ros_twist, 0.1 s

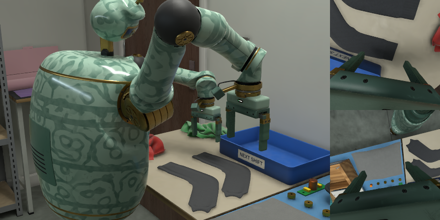R 284 -381 1083, 0 0 -100, 0 100 0, 110. L 539 115 896, -1 -3 -100, -18 98 -3, 110. Base. Camera -488 -1200 1491, 52 81 -28, 84 -54 -2

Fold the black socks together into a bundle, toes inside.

right_twist: {linear: {x: 0.000, y: 0.000, z: 0.000}, angular: {x: 0.00, y: 0.00, z: 0.00}}
right_gripper: {position: 0.110}
left_twist: {linear: {x: 0.000, y: 0.000, z: 0.000}, angular: {x: 0.00, y: 0.00, z: 0.00}}
left_gripper: {position: 0.110}
cmd_vel: {linear: {x: 0.000, y: 0.000}, angular: {z: 0.00}}
